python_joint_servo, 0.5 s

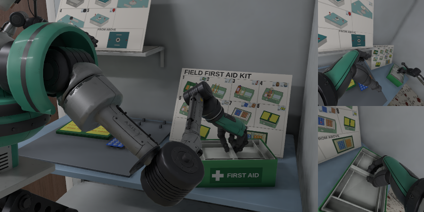R joints -5 52 13 116 19 -87 79, 444 -484 91, 19 5 -98, 40 -91 3, 6, tips 15 37 124, 25 59 125, 7 59 125, -10 43 56, -22 41 51. L joints 50 41 -19 127 76 -70 67, 439 34 386, -11 -83 -55, -98 17 -7, 96, tips 15 12 123, 21 -106 124, 4 -106 125, -13 -107 122, -28 -104 102. Torso joints 264. Base. Camera -470 -656 507, 87 39 -29, 41 -91 -1
right.servo_j([-0.090, 0.905, 0.232, 2.033, 0.339, -1.517, 1.381])
right.gripper.move(0.006)
right.move_thumb(0.015, 0.037, 0.124)
right.move_index(0.025, 0.059, 0.125)
right.move_middle(0.007, 0.059, 0.125)
right.move_ring(-0.010, 0.043, 0.056)
right.move_little(-0.022, 0.041, 0.051)
left.servo_j([0.870, 0.712, -0.336, 2.216, 1.318, -1.224, 1.177])
left.gripper.move(0.096)
left.move_thumb(0.015, 0.012, 0.123)
left.move_index(0.021, -0.106, 0.124)
left.move_middle(0.004, -0.106, 0.125)
left.move_ring(-0.013, -0.107, 0.122)
left.move_little(-0.028, -0.104, 0.102)
torso.move(0.264)
base.move(0.000, 0.000, 0.000)

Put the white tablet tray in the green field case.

right.servo_j([-0.099, 0.894, 0.223, 2.016, 0.324, -1.491, 1.383])
right.gripper.move(0.000)
right.move_thumb(0.016, 0.058, 0.116)
right.move_index(0.023, 0.050, 0.122)
right.move_middle(0.005, 0.046, 0.118)
right.move_little(-0.021, 0.041, 0.051)
left.servo_j([0.873, 0.710, -0.339, 2.214, 1.316, -1.225, 1.178])
